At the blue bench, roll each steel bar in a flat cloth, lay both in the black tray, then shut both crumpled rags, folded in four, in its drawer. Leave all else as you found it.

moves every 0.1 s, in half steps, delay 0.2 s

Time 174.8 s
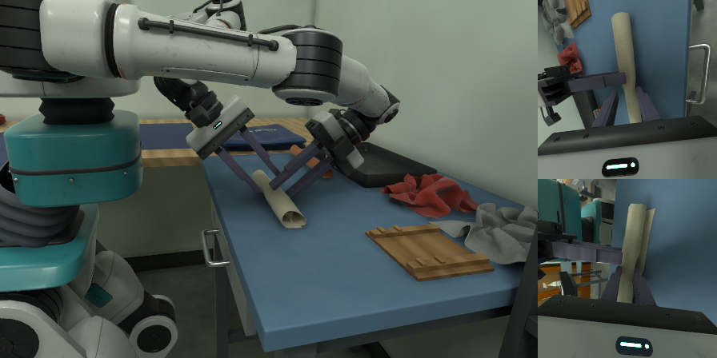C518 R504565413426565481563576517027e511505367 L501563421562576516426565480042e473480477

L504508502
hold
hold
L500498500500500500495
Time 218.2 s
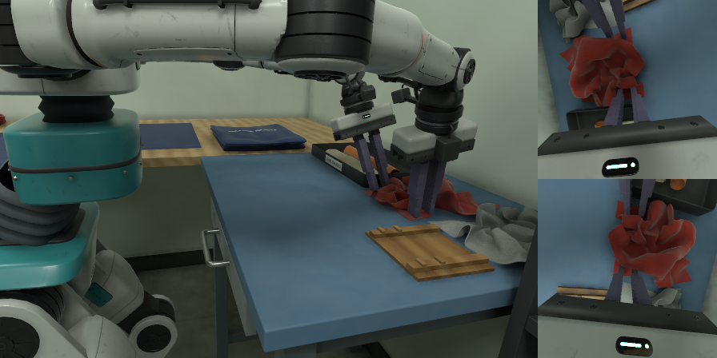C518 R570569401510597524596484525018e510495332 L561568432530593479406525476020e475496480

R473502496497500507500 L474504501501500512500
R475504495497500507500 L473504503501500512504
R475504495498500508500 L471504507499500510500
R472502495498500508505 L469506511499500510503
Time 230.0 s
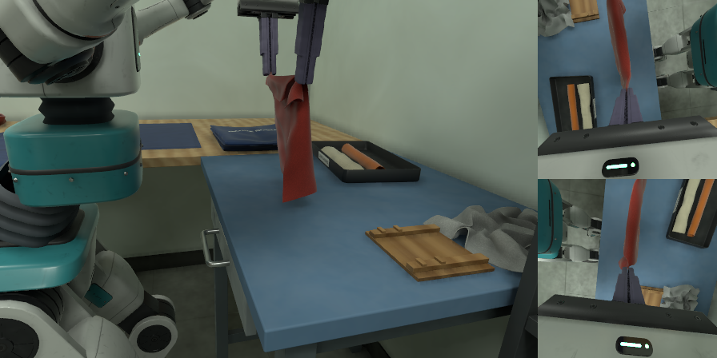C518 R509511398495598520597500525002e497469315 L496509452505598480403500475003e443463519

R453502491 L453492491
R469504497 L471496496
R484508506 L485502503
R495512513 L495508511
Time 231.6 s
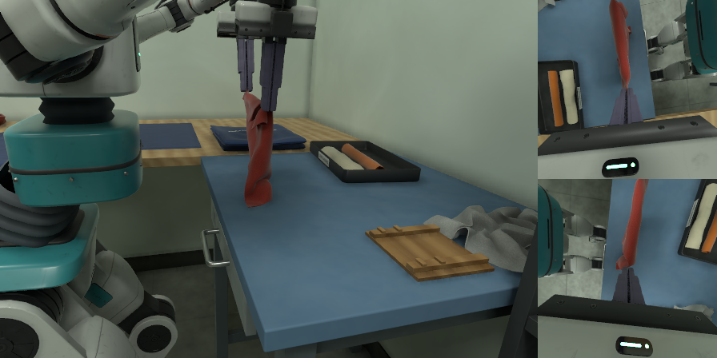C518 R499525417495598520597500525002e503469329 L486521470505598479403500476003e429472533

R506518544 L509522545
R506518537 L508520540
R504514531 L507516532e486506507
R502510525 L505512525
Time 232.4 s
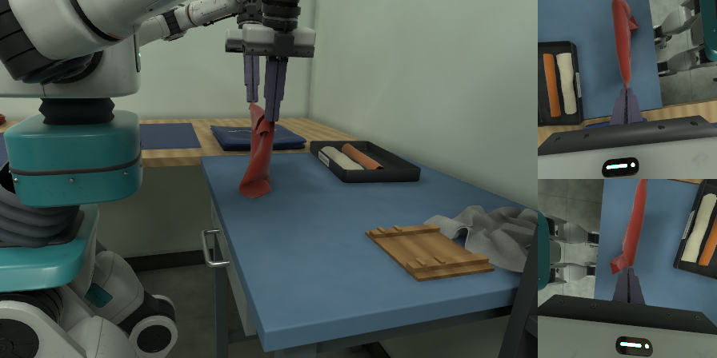C518 R501531430495598520597500525002e506469341 L489528483505598479403500476003e424477537

hold
hold
R489496491498500504500 L489494491499500503500
R476492482497500509500 L476490482498500508500
R467488476498500511500 L464486476496500512500
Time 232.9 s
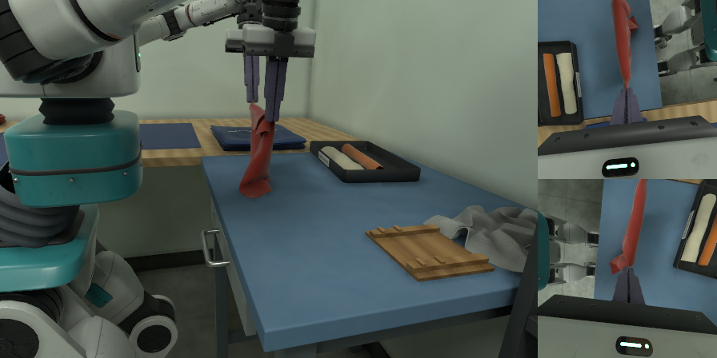C518 R500531429494598520597501525002e506469341 L488527482504598479403499476003e424477537

R463488474497500514500 L459484472496500515500
R461486471496500515500 L455484470496500515500
R459488467494498516500 L454484468496500515500
R457490469496498515500 L454488468496500515500
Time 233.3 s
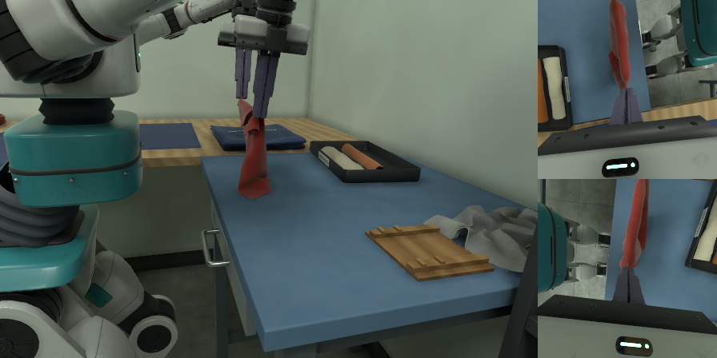C518 R492528423484597518596511525002e506470337 L479524477495597477404489476003e424476536

R458494470496500515500e495500479 L454492468496500515500e502488496
R457496469496500515500 L455496470496500515500
R457498469496500515500 L457496469497500514500
R457500469496500515500 L456498467497500514500
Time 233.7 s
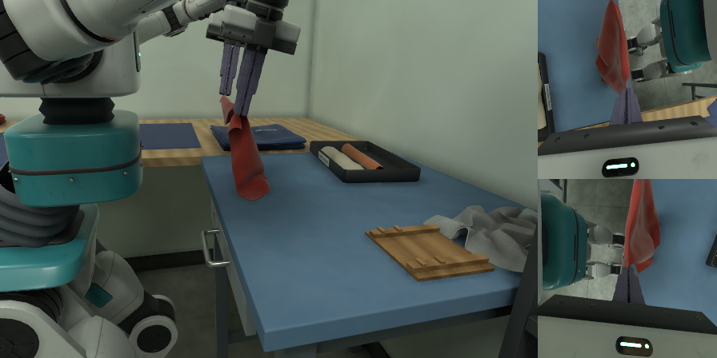C518 R483526417474595515594522525002e505470332 L469522470484595474406478476003e425474535

R458500466496500512500 L456500467496500515500
R457498469496500512500 L458500470495500513500
R461498471496500512500 L462500472496500512500
R470500477498500511500 L467500476497500509500
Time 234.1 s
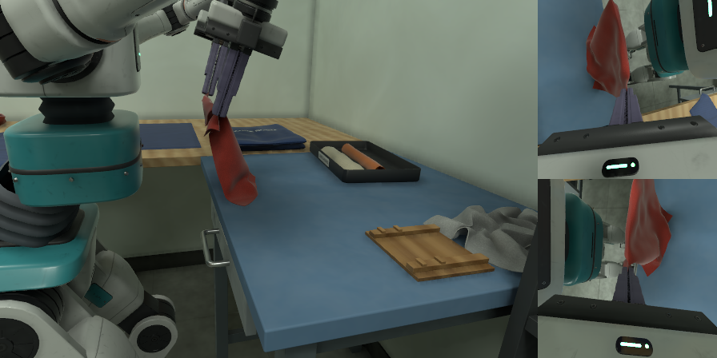C518 R473526410465593512592532524002e504472327 L460522463475593472408468477003e426474535

R476500482498500508500 L476500482498500508500
R486500490 L487498492
hold
hold
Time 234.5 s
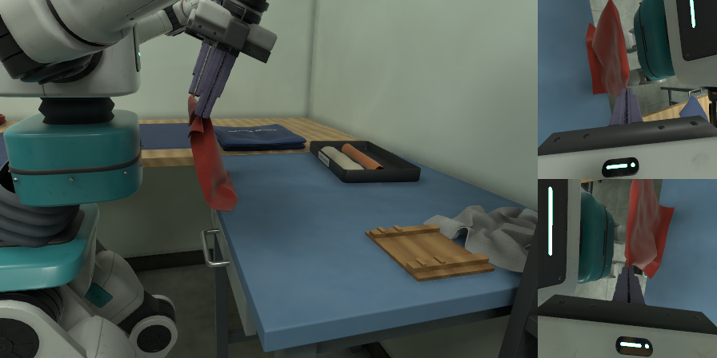C518 R468526406460591511590537523002e503474324 L455522459470591471410462477003e427474535

L500500500
hold
hold
hold
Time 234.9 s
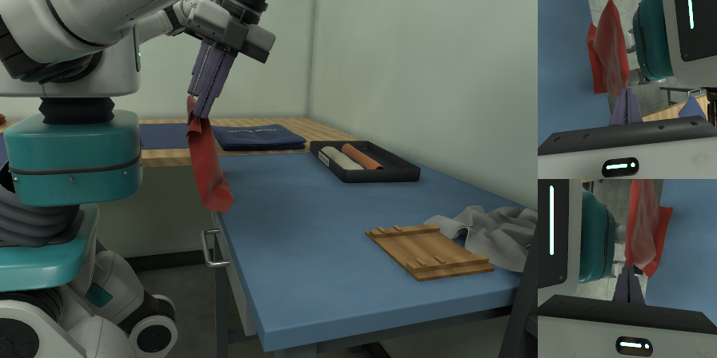C518 R468526406460591511590537523002e503474324 L455522459470591471410462477003e426474535

L501500497
hold
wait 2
R496486498e496488501 L497486499
R495470496e492480498 L495472496
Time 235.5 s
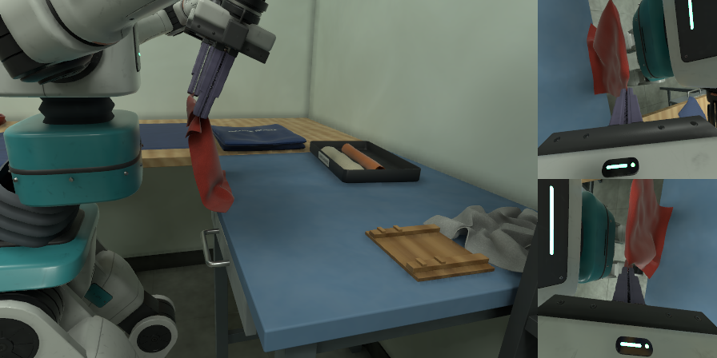C518 R468526406460591511590537523002e504474324 L455522459470591471410462477003e427473535

R494460494 L491462494
R491458494 L491460494e496478493
R493464493 L494464494e497478492
R494476494 L495476496
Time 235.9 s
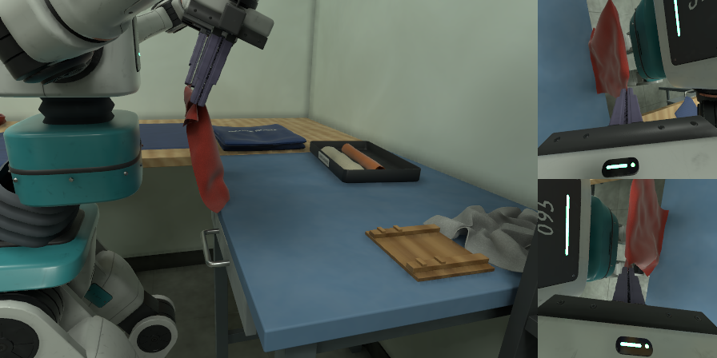C518 R467518404460591511590537523002e502470323 L453513457470591470410463477003e426470533

R498494497 L499494496
R501512497 L501510494
R502526496 L501524497
R502534496 L501534497
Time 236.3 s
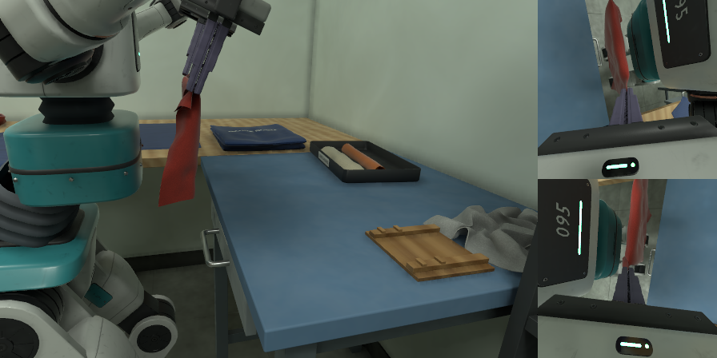C518 R466517404460591511590537523002e501469323 L453513456470591471410462477003e427469533

R501536497 L501538497
R501536497 L501538497
R501532497 L501532497
R501524497 L501524497
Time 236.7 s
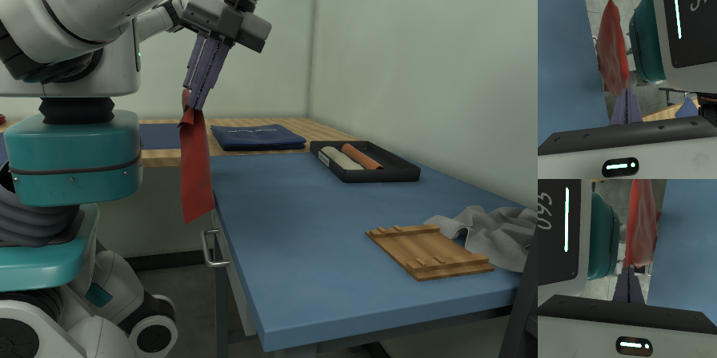C518 R466524403459591511590537523002e502473321 L453520456469591471410462477003e427472534

R499512498
R500504500 L500504500
hold
hold
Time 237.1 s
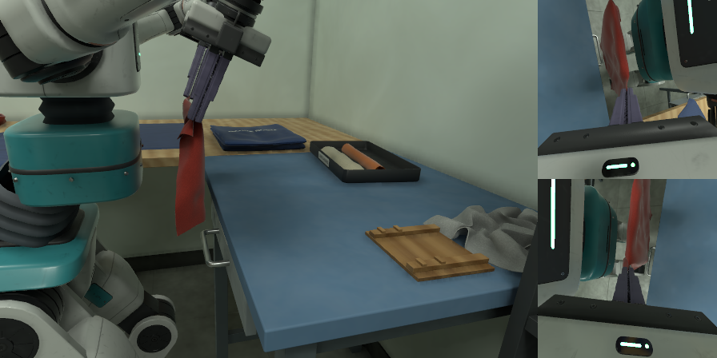C518 R466528403460591511590537523002e502475321 L453524456470591471410462477003e428473534

R508502509 L508502509501500497500
R518504517501500497500 L517502518
R523504523501500494500 L524504525501500494500e492500503
R528504527501500494500 L528506527501500494500e492500503
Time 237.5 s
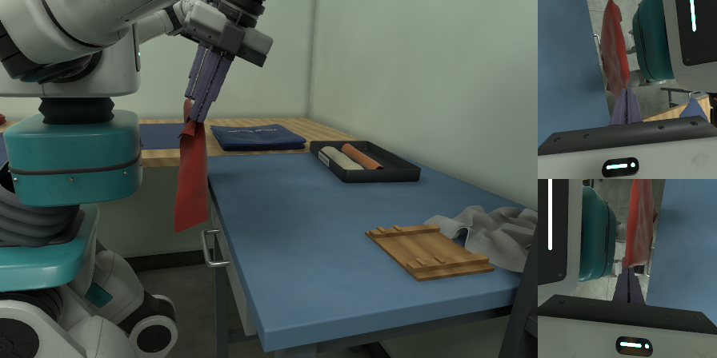C518 R468528404460591511590536523002e503475323 L455524458471591471410464477003e427474535

R530506530503500493500 L531506528503500493500
R533508531502500492500e505490525 L533508531503500493500
R534506533502500492500 L534508533502500492500
R535506534503500493500 L535508534502500492500
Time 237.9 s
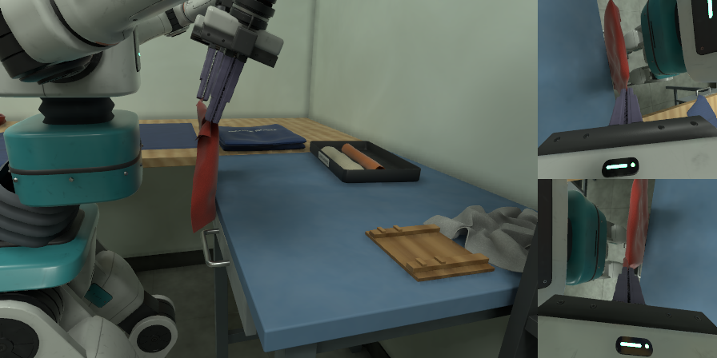C518 R475529411465593512592532524002e505473328 L461525464475593472408468477003e426475535

R535508534503500493500 L535510534503500493500
R534510533503500493500 L536512531503500493500
R535512534502500492500 L537514533503500493500
R536516536502500492500 L539518536503500493500
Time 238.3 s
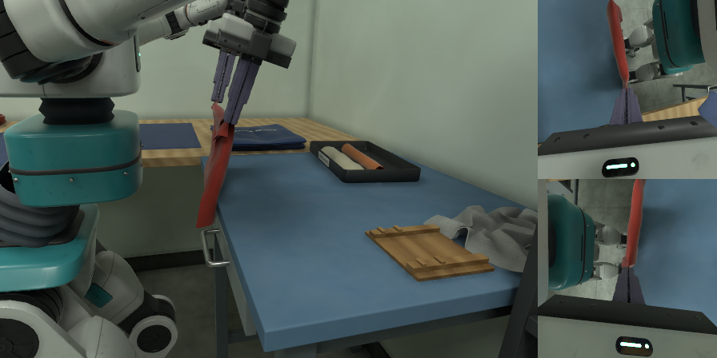C518 R482531418469594513593527524002e507473334 L469527471480594473407473476003e425477536

R539520536504500492500 L543522539502500492500
R540524538504500492500 L546526539502500492500e499508503
R541528540502502492500 L546530539503500491500e503506501
R541528540502500492500 L546530539503500491500e503506501
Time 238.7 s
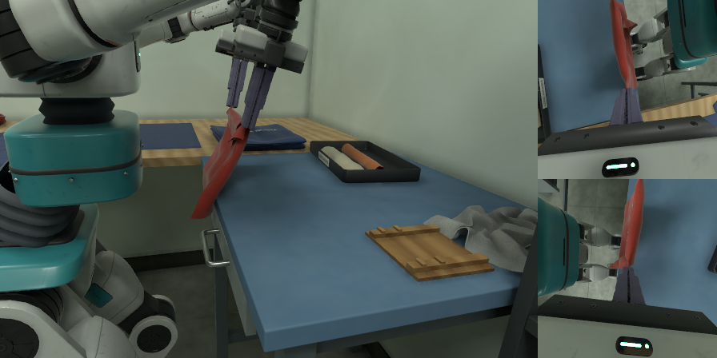C518 R491535426474595515594521525002e508475341 L478532479485595474405478476003e426479537

R538526535502500492500 L542528537503500493500e507512500
R535524530503500493500 L538526532503500493500e507512500
R527520525503500493500 L531522525
R521516520 L523516520501500494500
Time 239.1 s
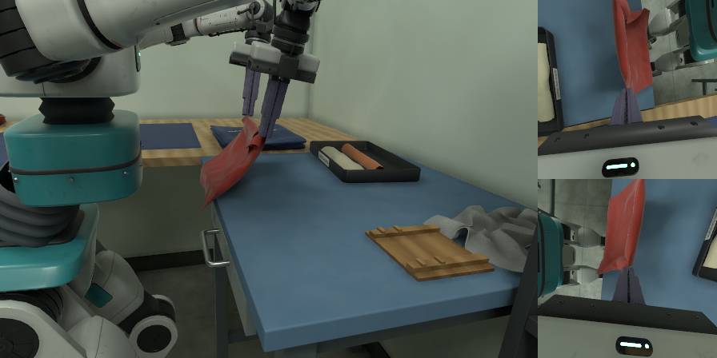C518 R499541434479597516595516525002e510477348 L487538487490596476404484476003e427481537

R512508511 L512508511
hold
L500500500
hold
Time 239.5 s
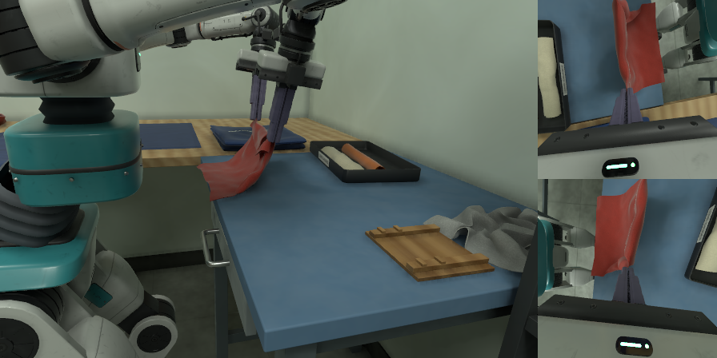C518 R502543436481597516596515525002e510478350 L491541490492597476404486476003e428482537

R500500500502500499500
hold
hold
hold
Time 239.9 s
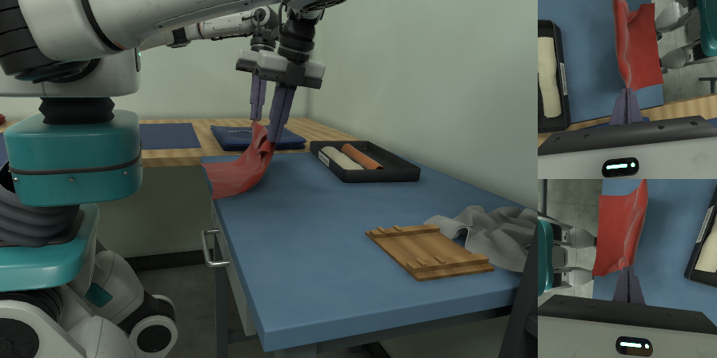C518 R502543436482597517596514525002e510478350 L490541490492597476404486476003e428482537

hold
R511508505499500498500 L512510504502500499500
R521518510499500496500 L524522508501500497500
R531528513501500494500 L532530512501500494500
R535532513503500493500 L539534515503500493500
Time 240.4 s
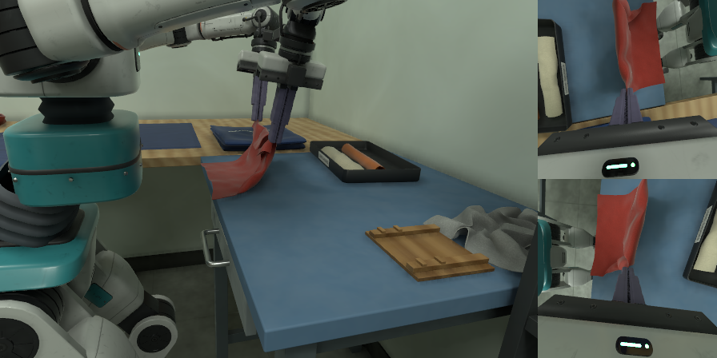C518 R504545437483597517596513525002e510479351 L493543491493597476404487476003e429483536

R538532513503500493500 L541536514503500493500
R539534515503500493500e502510513 L542538515501500494500
R536534514501500494500 L540536516500500493500
R533530514501500494500 L538536513502500492500
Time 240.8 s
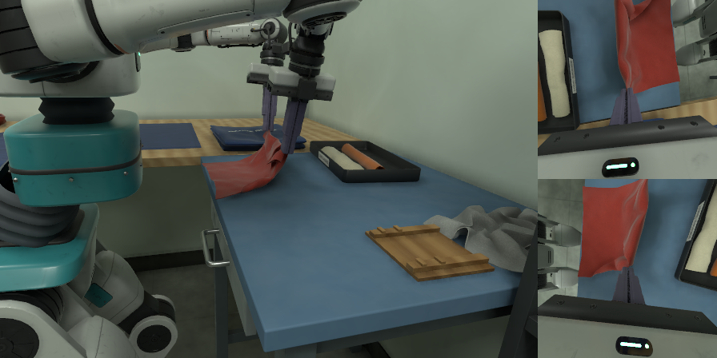C518 R512552440487598518596508525002e511482354 L502551494497597478403491476003e433486535

R531528510501502494500 L534534511
R529528511503500493500 L532532512502500496500
R528528513 L532532512501498494500
R527528511502500496500 L531532510501498494500
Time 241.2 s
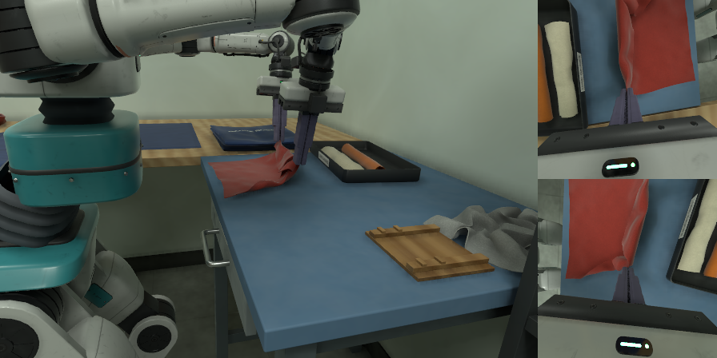C518 R519559443491598519597504525002e511485357 L509558497501598478403495476003e437489533

R526526509501502494500 L528530510501500494500
R524524508 L526526509e512504492
R519518507501500497500 L522522507502500496500
R515514504502500496500 L515516504
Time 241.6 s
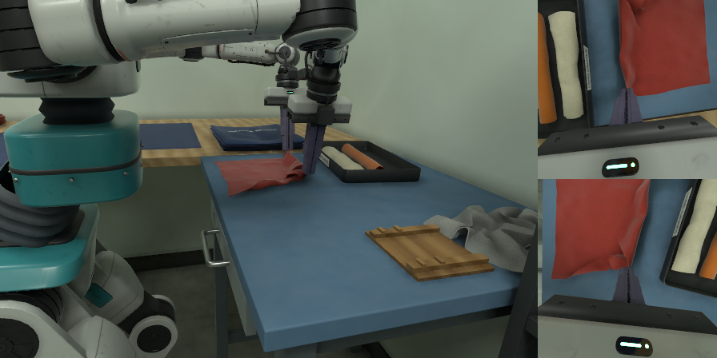C518 R524564445494598519597501525002e511488360 L515565499504598479403498475003e440492531

R509508503 L507510503
hold
R500500500
hold
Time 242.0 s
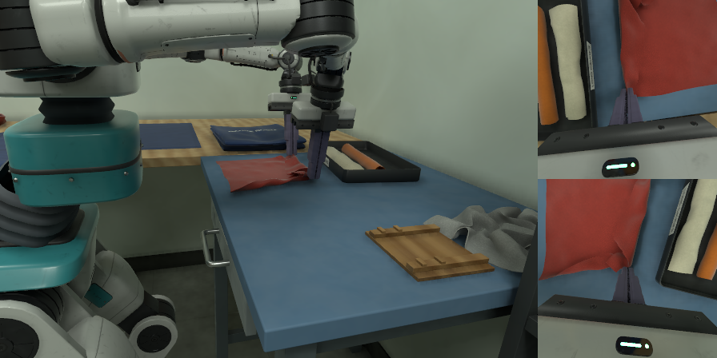C518 R527567446495598520597500525002e512489360 L518567499505598480403500475003e442493530

R500500500500500500508 L500500500500500500507
hold
R500498500 L503500501
hold
R502500499500500500512 L500498500500500500512
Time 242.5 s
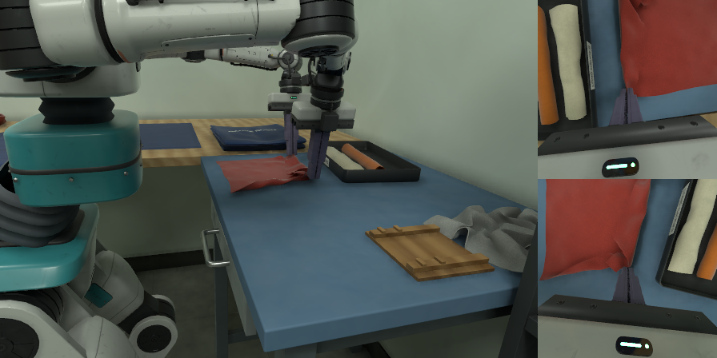C518 R526567446495598520597500525003e512489360 L518567499505598480403500475010e442493530

R502500499
R502498499500500500508 L501498502500500500508
hold
R503496501500500500503 L503496501500500500503
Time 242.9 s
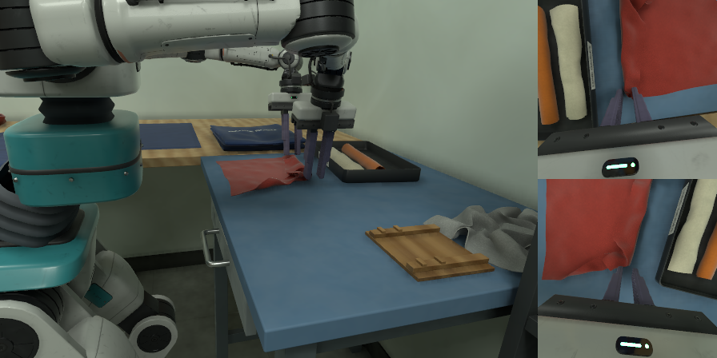C518 R527566446495598520597500525030e512489360 L518567500505598480403500475030e442493530

R506488498 L503488501
R508476497 L504476502
R511462495 L505462504
R513452494500500500503 L505452504500500500503
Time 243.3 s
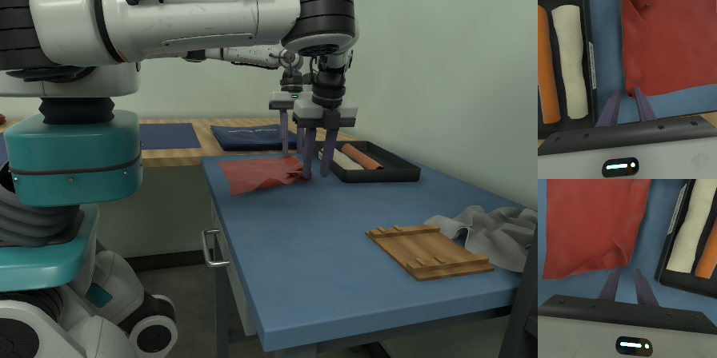C518 R528563445495598520597500525033e511488360 L518564500505598480403500475033e442492530

R514454493 L505452504
R511462495 L503462505
R506478498 L502478503
R502492499
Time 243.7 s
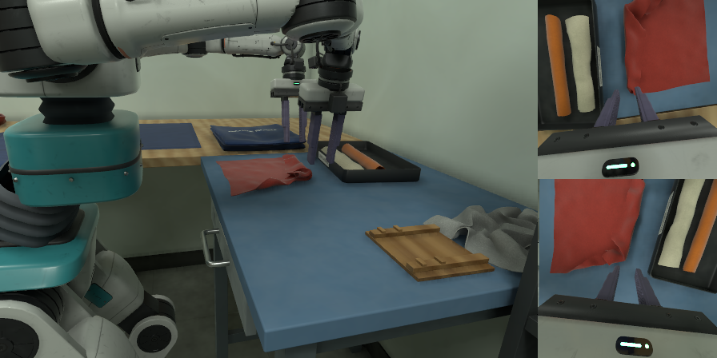C518 R531554444495598521597500525036e511484359 L519554501505598480403500475036e442488529

hold
hold
R481502493497500499500 L478502493502500499500
R461502485496500501500 L457502486503500501500
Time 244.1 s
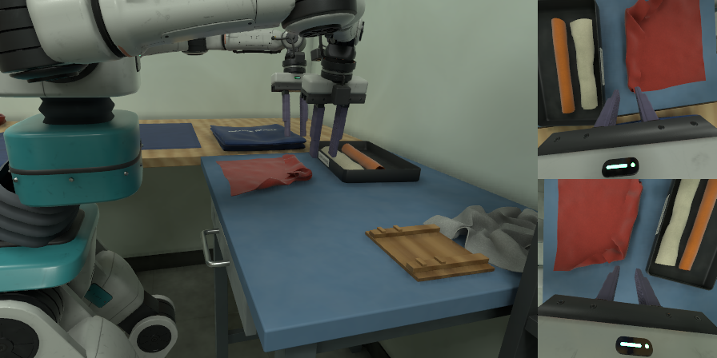C518 R530553444495598520597500525036e511484359 L519553501505598480403500475036e442488529

R447502478494500499500 L440502483506500501500
R440504475494500499497 L432502478507500503497
R432504474493500500500e496478483 L426502475507500503500
R428502472492500498500 L420504474507500503500
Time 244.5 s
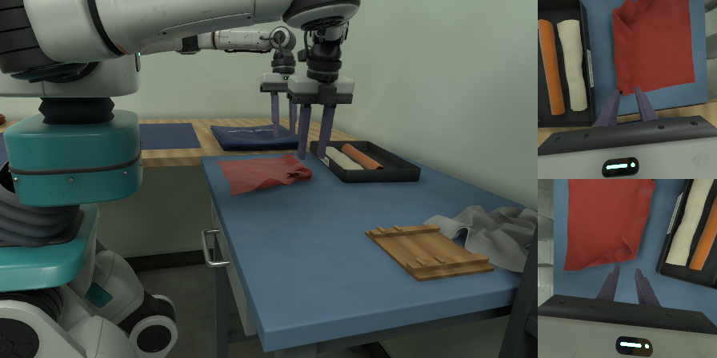C518 R520554440496598517597500525036e511481354 L508554497505599483403501475036e434487534

R428504472492500498500 L419504473507500503500e456492517
R428506472493500500500 L422506473505500504500e461492514
R434506474493500500500 L428506476505500504500
R438510476493498500500 L433510480505500504500
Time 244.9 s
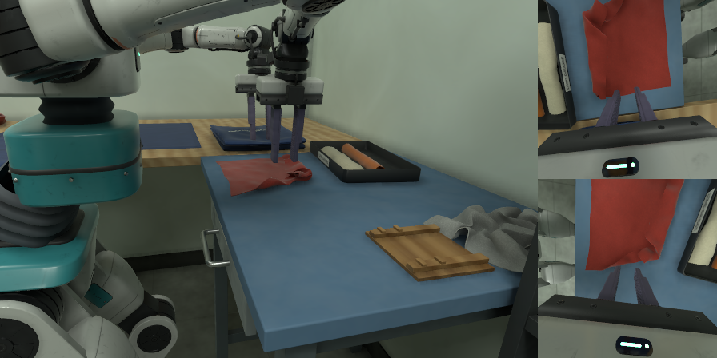C518 R505554434498599512597499525033e510477351 L490555491504599489403501475033e424486539

R441522480493498500500 L437520482505500504500
R444532482494500499500 L443532483505500504500
R456542484494500499500 L454542485504502502500
R465546487496500501500 L465546487504502502500
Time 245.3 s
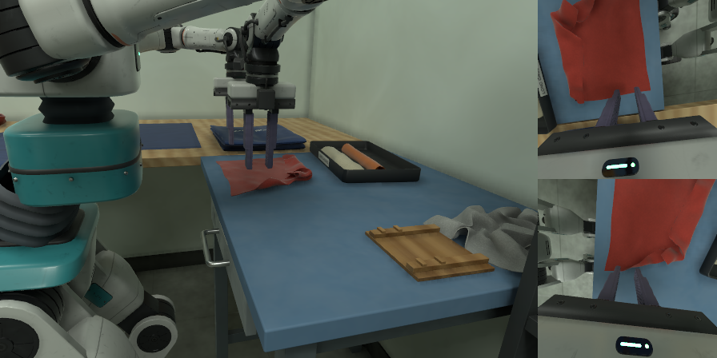C518 R492559429499600507597499525033e509476353 L477559487502600493403500475033e418487541

R481542493 L481540493501500502500
R493534497 L493532497
R497526499 L500524500
R498520501 L498518501
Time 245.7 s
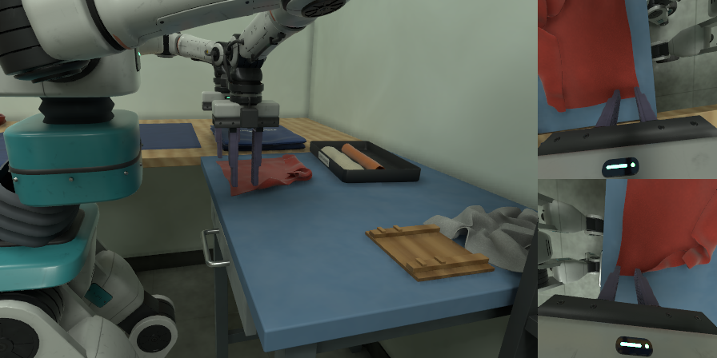C518 R487568427499600505597500525033e510479355 L472568486501600495403500475033e418490541

R500510500 L500510500
L500504500500500500497
hold
hold
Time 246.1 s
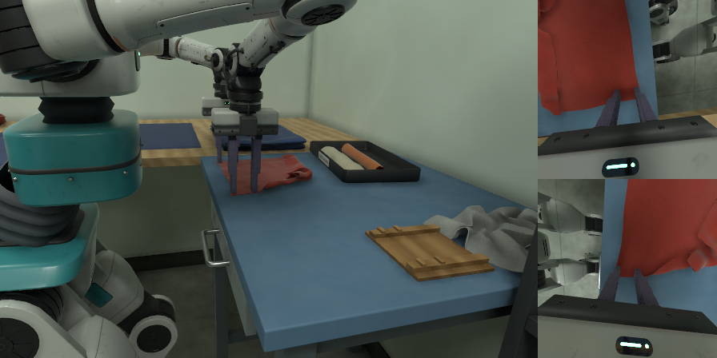C518 R487570427499600505597500525033e511481356 L472570486501600495403500475033e418491541

L500504500500500500509
hold
hold
hold
hold
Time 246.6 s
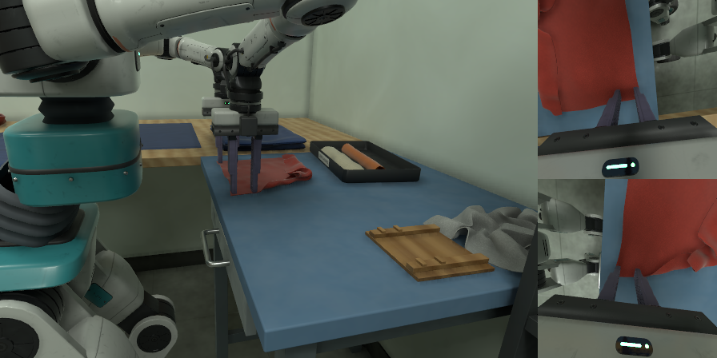C518 R487570427499600505597500525033e511481356 L472570486502600495403500475032e418491541

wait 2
R503504501500500500495 L500504500498500501495
R504504502500500500490 L503504501498500501490e502494499
R506504501 L506504501500500500490
R506502501500500500490 L506504501500500500490
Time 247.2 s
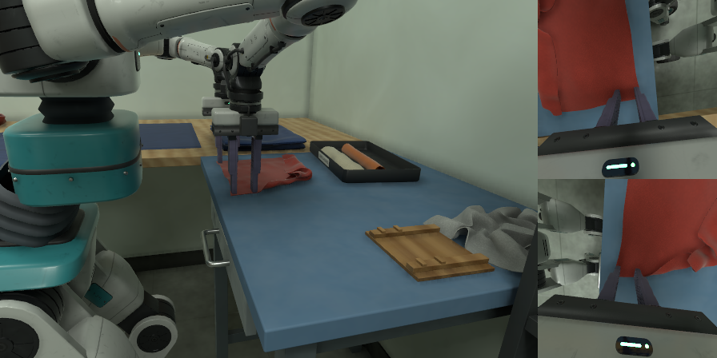C518 R487570427499600505597500525033e511481356 L472570486501600494403500475032e418491541

R506504501500500500494 L504504502500500500490
R506504501500500500492 L504504502500500500493
R507502500 L504504502
R508504502500500500490e498494501 L506504501500500500490
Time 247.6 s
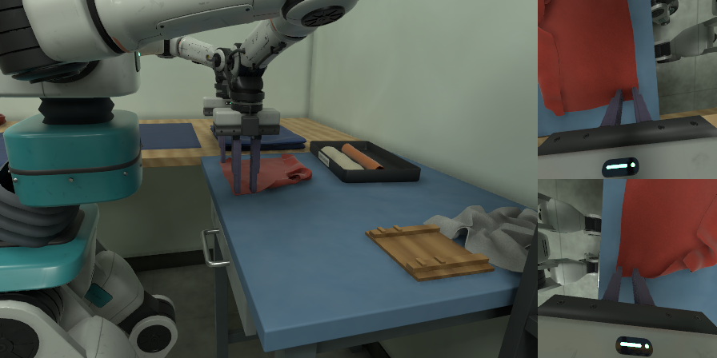C518 R488570428499600505597500525022e511481356 L473570486502600495403500475022e419490541

hold
R506502501500500500497 L504504502500500500496
R506502501 L504504502
R506504501500500500497 L504504502500500500497
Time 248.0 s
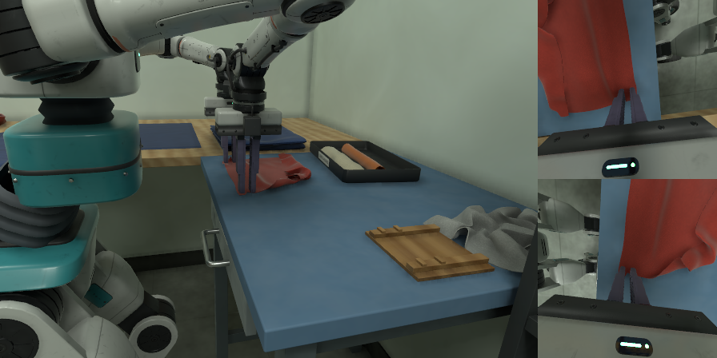C518 R489570428498600505597500525008e510480356 L474570486502600495403500475008e419490541

R506504501 L504504502
L506504501
R504504499 L507504503
R507504500
